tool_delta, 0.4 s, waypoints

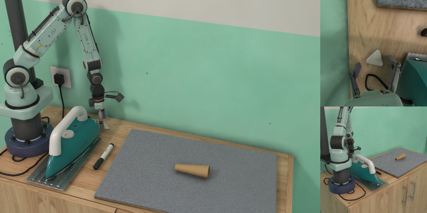R -206 840 1186, 8 100 1, 7 0 -100, 68. Camera 864, 1 54 84, 100 -2 0

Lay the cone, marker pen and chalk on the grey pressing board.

R499500508500501500500
